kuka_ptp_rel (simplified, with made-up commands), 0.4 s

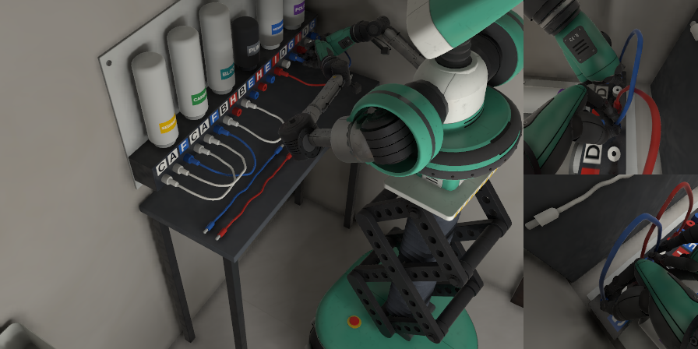R joints 13 20 3 104 34 -58 -119, 597 -309 130, 88 -36 -31, 17 85 -49, 1, tips 16 35 126, 24 50 126, 7 53 125, -10 40 63, -22 39 57. L joints 60 3 -84 78 -20 -48 33, 575 -180 132, 82 10 -56, -35 86 -37, 2, tips 15 -37 126, 24 -54 126, 7 -55 125, -10 -41 64, -21 -40 58. Torso joints 293. Base. Camera -392 1025 1241, 48 -48 -73, -73 -68 -3

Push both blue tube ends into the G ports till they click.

R: PTP_REL {A1 2.44, A2 -1.03, A3 -0.49, A4 -2.46, A5 -0.78, A6 -0.10, A7 -0.56}
R: GRIP(0.0)
R: SET_ring({ring_x 0.0, ring_y 1.0, ring_z -0.5})
L: PTP_REL {A1 0.59, A2 0.80, A3 0.62, A4 -2.21, A5 0.40, A6 3.20, A7 0.22}
L: GRIP(0.0)
L: SET_middle({middle_x -0.6, middle_y 0.0, middle_z 1.0})
SET_base({forward -1.2, left -0.1, turn_left -0.16})
